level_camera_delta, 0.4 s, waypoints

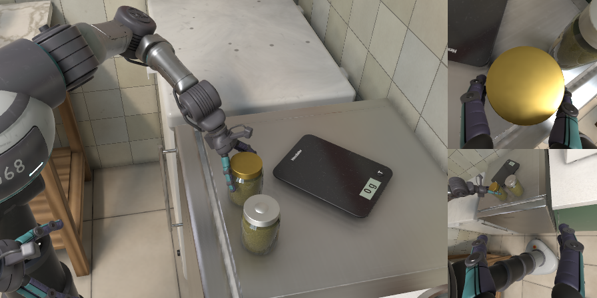R -195 484 316, 56 67 48, 29 38 -88, 83, tips 0 -50 96, 8 49 97, -8 49 97. L 40 667 652, 48 84 -25, -46 0 -89, 83, tips 0 50 96, 8 -48 97, -8 -49 97. Camera 738, 0 68 73, 100 0 0

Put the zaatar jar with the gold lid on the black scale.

R500500500 L500500500500500500483t500493500i500510500m500515500
